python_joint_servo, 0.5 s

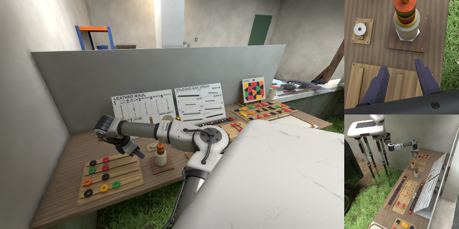R joints 83 103 -92 107 -101 100 123, 642 -333 913, -9 -46 -88, -98 18 0, 44. Torso joints 575. Base. Head -51 30. Camera 227 -70 1392, 55 -67 -50, -77 -63 0
arm.servo_j([1.442, 1.805, -1.602, 1.871, -1.758, 1.752, 2.153])
arm.gripper.move(0.044)
torso.move(0.575)
base.move(0.000, 0.000, 0.000)
head.move(-0.885, 0.525)

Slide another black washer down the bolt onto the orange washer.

arm.servo_j([1.170, 1.780, -1.718, 1.794, -1.739, 1.732, 2.351])
